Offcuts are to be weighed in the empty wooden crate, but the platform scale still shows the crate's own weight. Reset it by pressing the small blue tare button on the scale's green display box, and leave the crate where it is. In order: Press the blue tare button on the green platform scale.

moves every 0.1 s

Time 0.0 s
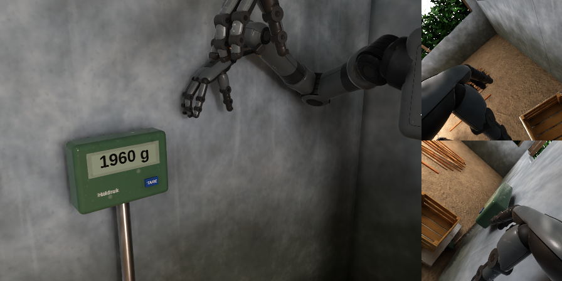C515 R505547497500600500421500439096t517487622i529606624m506607625r482607621e588543557 L521507391500600500580500560096t517513622i529394623m506393625r482393621e619477365

hold
R500502500 L500502500
R500509500e500509500 L500509500e500509500
R500517500e500518500 L500518500e500518500
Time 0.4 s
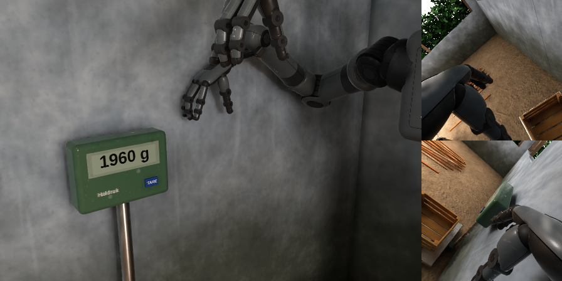C515 R505550497500600500421500439096t517487622i529606624m506607625r482607621e588545557 L521509391500600500580500560096t517513622i529394623m506393625r482393621e619478365

R500523500e501523500 L500524500e500523499
R500525500e502522500 L500525500e500522498
R501524500e502521500 L500523500e500521499
R500520500e500520500 L500520500e500520500
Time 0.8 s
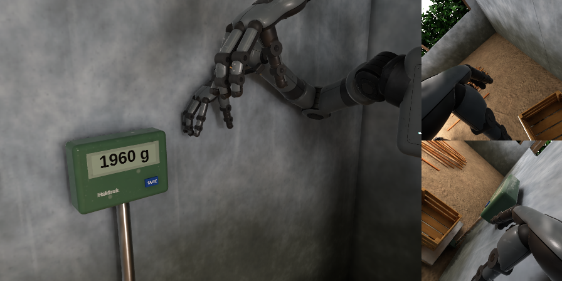C515 R505560497501600500421500439096t517487622i529606624m506607625r482607621e589554557 L521519391500600500580500560096t517513622i529394623m506393625r482393621e619488364

R500519500e499520500 L500519500e500519500
R500518500e499519500 L500518500e501519500
R500514500e497518500 L501514500e500518502
Re497510500 Le500511502
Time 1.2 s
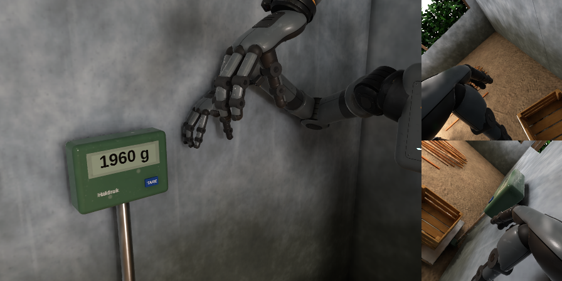C515 R505567497501600500421500439096t517487622i529606623m506607625r482607621e588563557 L521526391500600500580500560096t517513622i529394623m506393625r482393621e619496365

hold
hold
R501501500
hold
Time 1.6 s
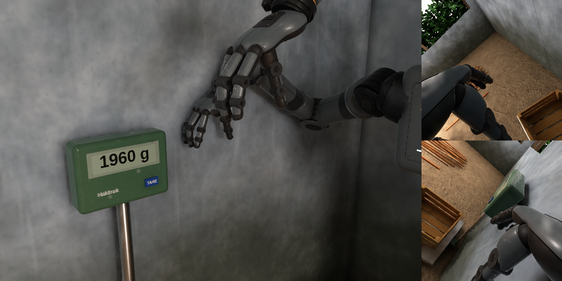C515 R505567497500600500421500439096t517487622i529606623m506607625r482607621e588563557 L521526391500600500580500560096t517513622i529394623m506393625r482393621e619497365

hold
Lt517491502i501493497m500497500
Lt548462497i502482491m500484497r499493497
Lt559432480i503471480m500469489r498480491
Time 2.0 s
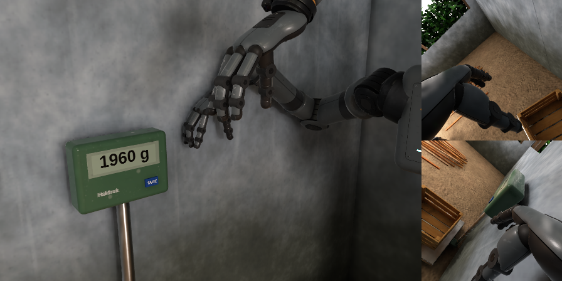C515 R505567497500600500421500439096t517487622i529606623m506607625r482607621e588563557 L521526391500600500580500560092t553491623i530381618m506382623r482388619e619497365

Lt537414460i503472478m500469486r497475487
Lt495420455i502484485m500473482r497474482
Lt477450471i501494494m500486489r498486489
Lt485482490i500497497m500494494r499492492
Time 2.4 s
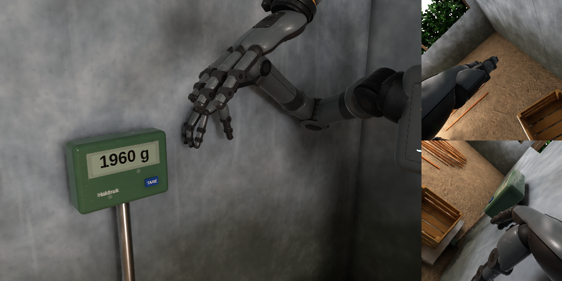C515 R505567497500600500421500439096t517487622i529606623m506607625r482607621e588563557 L521526391500600500580500560032t569404576i533360600m506350605r479361602e619497365

Lt493498502i500502502m500505504r500498498
Lt495507510i498513511m500553522r503525515
Lt488513515i498518515m500598500r507578514
Lt479518515i498521515m500595458r508599474
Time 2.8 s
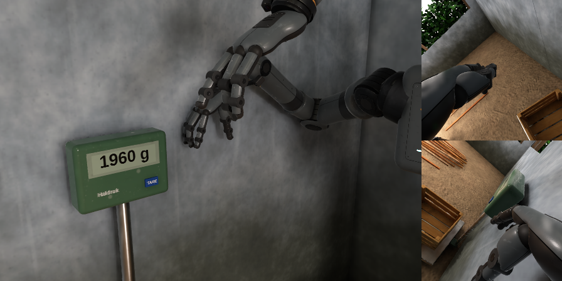C515 R505567497500600500421500439096t517487622i529606624m506607625r482607621e588563557 L521527391500600500580500560001t558407585i532371609m506408625r482394619e619497365

Lt479515509i498515509m500553444r505569445
Li499509505r501524448
Lt494505502i499507503m500501489
Lt497502501m500500494
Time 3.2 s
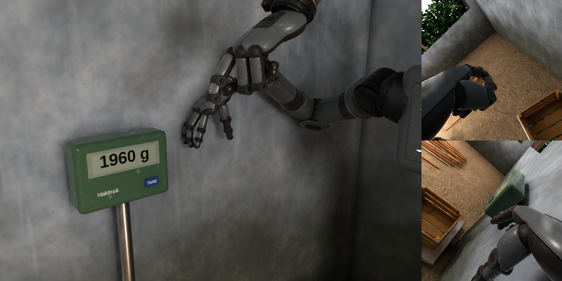C515 R505567497500600500421500439096t517487622i529606623m506607625r482607621e588563557 L521526391500600500580500560000t537422595i530388620m506461569r487463560e619497365

L500502501m500499495
L498511506502503503500t499500501
L496523512503506507500t500500499
L495534518505508510500t500500499
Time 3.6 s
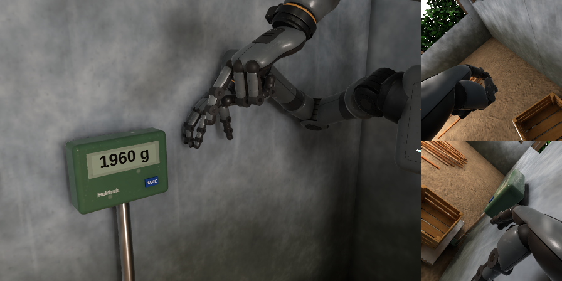C515 R505567497501600500421500439096t517487622i529606624m506607625r482607621e588563557 L520533395493600503583504556000t536422595i530390620m506460565r487463559e620499362

L493541523506510512500
L491544527507512513500
L490544527507512513500
L490544527507511513500
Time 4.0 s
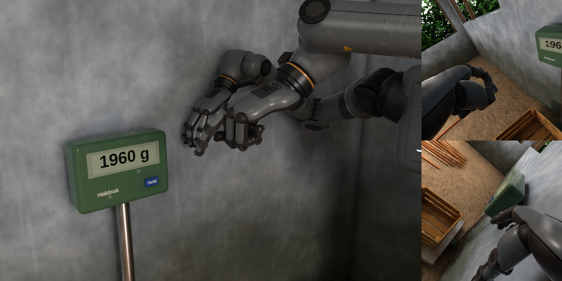C515 R505567497501600500421500439096t517487622i529606623m506607625r482607621e588563557 L515552406476596516590515542000t536422594i530390620m506460565r487463559e621509355

L488543528507511513500
L486542529507512513500
L485542529507512513500
L484541529507511513500
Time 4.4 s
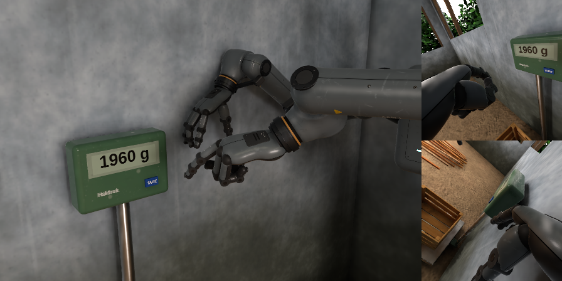C515 R505567497500600500421500439096t517487622i529606623m506607625r482607621e588563557 L509569420464588531592528528000t536422594i530390620m506460565r487463559e618522354

L482539530507511514500
L479538532507511514500
L477536532507511513500
L477531531506510512500
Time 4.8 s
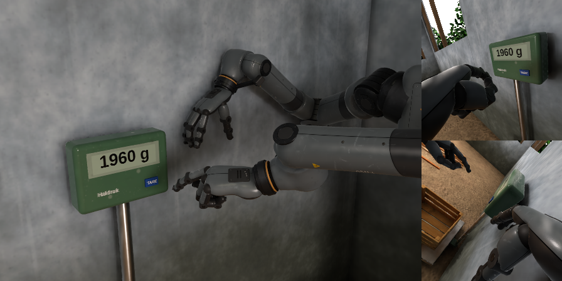C515 R505567497500600500421500439096t517487622i529606624m506607625r482607621e588563557 L500584434455576546589543517000t536422594i530390620m506460565r487463559e612538360

L478527529506509512500
L481519523505507510500
L485513517503505507500e495527522
L491506509501502504500e497517514
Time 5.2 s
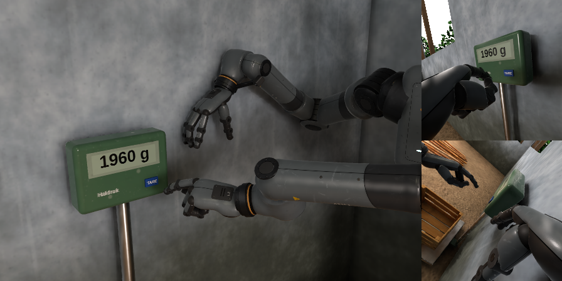C515 R505568497500600500421500439096t517487622i529606623m506607625r482607621e588563557 L493592444451567556585552511000t536422594i530390620m506460565r487463559e608551370

L496502502
hold
hold
hold
hold
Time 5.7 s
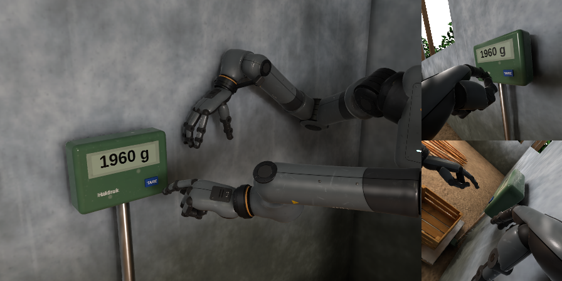C515 R505567497500600500421500439096t517487622i529606624m506607625r482607621e588563557 L493592444451567556584553511000t536422594i530390620m506460565r487463559e608553372

L494500511
L487500521e490503526
L484500527e489501533
L484500524
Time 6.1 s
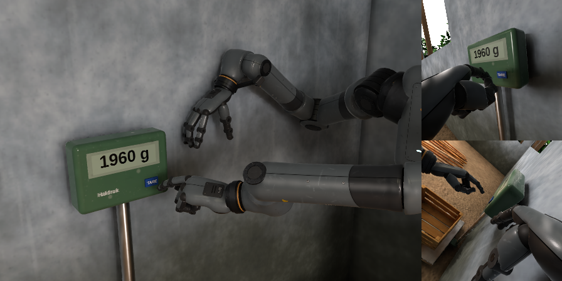C515 R505567497501600500421500439096t517487622i529606623m506607625r482607621e588563557 L488592452451567556584553511000t536422594i530390620m506460565r487463559e605553381

L488499518
L491499512
L492500509
L493500508
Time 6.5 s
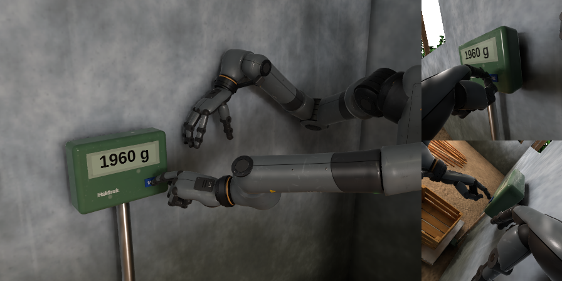C515 R505567497500600500421500439096t517487622i529606623m506607625r482607621e588563557 L484592458451567556584553511000t536422594i530390620m506460565r487463559e601549392

L496499505
L499501506i500498500
L500502506
Li501495499
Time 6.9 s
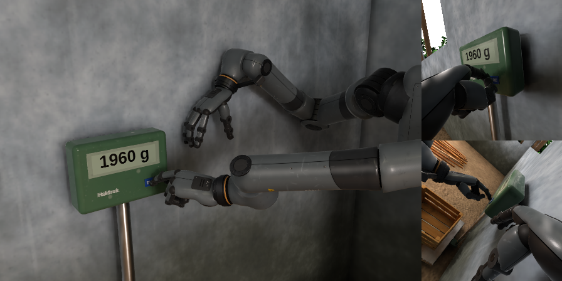C515 R505567497500600500421500439096t517487622i529606623m506607625r482607621e588564557 L483591458449566555583554512000t536422594i529396622m506460565r487463559e601549394

L502503506i501494498
L507503501i501493498
L514502492i501492497
L521497479498499496500i501493497
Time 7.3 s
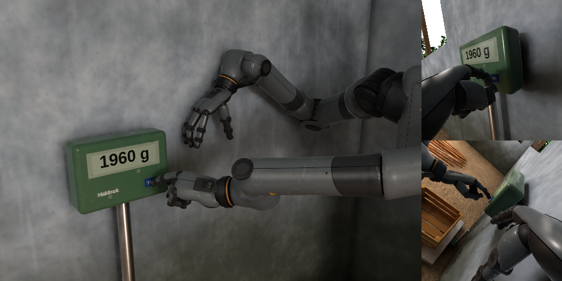C515 R505568497501600500421500439096t517487622i529606623m506607625r482607621e588564557 L485592457450566556584553512000t536422594i530390621m506460565r487463559e602552389

L527492466497496494500i500498499
L529488462497495493500i500501501
L528486460497495493500i500503501
L523487465497496494500
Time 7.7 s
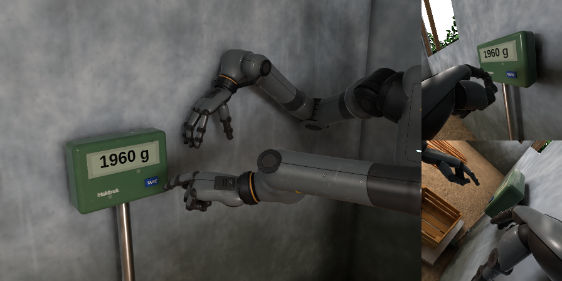C515 R505567497501600500421500439096t517487622i529606623m506607625r482607621e588563557 L494588443452572550587548515000t536422594i530388620m506460565r487463559e610554368

L517489473498497496500
L510493485
L504497495499500499500
R500500501 L500499500
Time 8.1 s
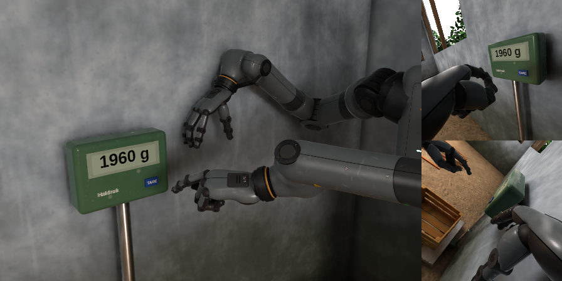C515 R505567497500600500421500439096t517487622i529606624m506607625r482607621e588563557 L501584433453575546588544518000t536422594i530390620m506460565r487463559e614551360

L500500501500500499500
hold
L500500500
Lt499507508i500501501m500501504r500500501
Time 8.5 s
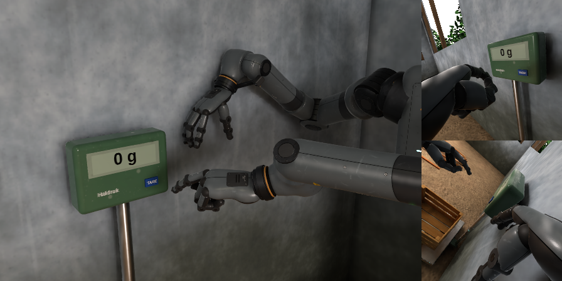C515 R505567497500600500421500439096t517487622i529606624m506607625r482607621e588563557 L500584434454576546588543518000t535423594i530390620m506460565r487463559e614551360

L500500500t497528524i500502502m500500522r501503514
Lt491555530i499505503m500473551r500491544
Lt486574520m500440553r497453559
Lt486556507i500502501m500443533r495436544
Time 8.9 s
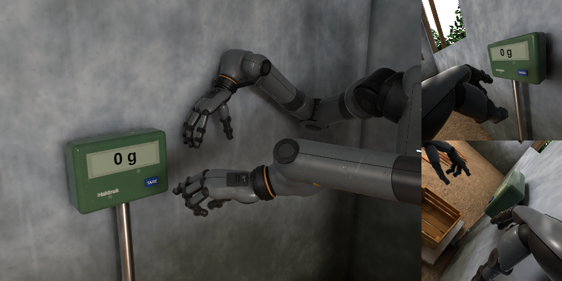C515 R505567497500600500421500439096t517487622i529606624m506607625r482607621e588563557 L500584434454576546588543517063t525487627i529394623m506421624r486438617e614551360

Lt490537496r495443515
Lt495518495m500482499
Lr499487498
Lt499504499m500493499
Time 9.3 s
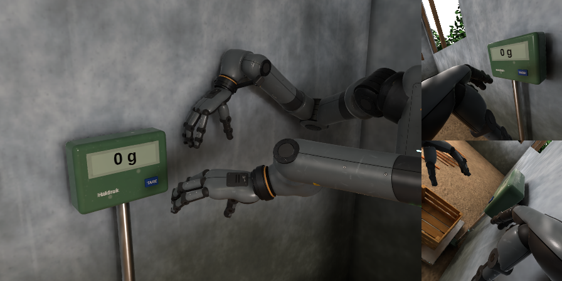C515 R505567497501600500421500439096t517487622i529606624m506607625r482607621e588563557 L500584434454576546588543518096t518512622i529394623m506395625r482395621e614551360

hold
hold
hold
hold
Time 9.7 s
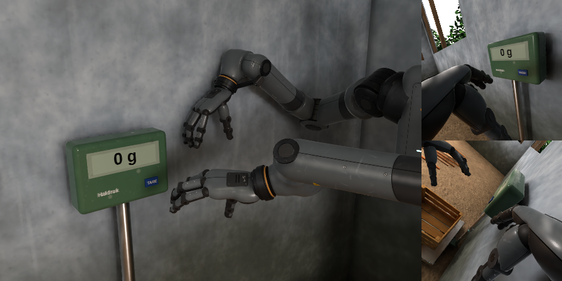C515 R505567497501600500421500439096t517487622i529606623m506607625r482607621e588563557 L500584434454576546588543518096t517513622i529394623m506393625r482393621e614551360

hold
hold
hold
hold
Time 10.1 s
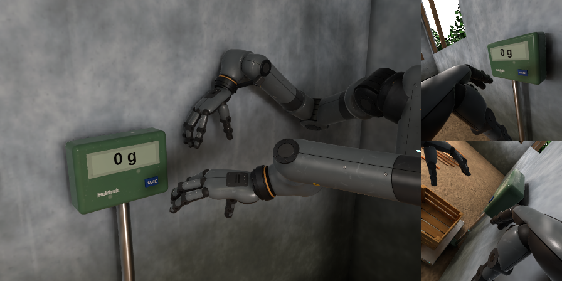C515 R505567497500600500421500439096t517487622i529606623m506607625r482607621e588563557 L500584434454576546588543518096t517513622i529394623m506393625r482393621e614551360

done
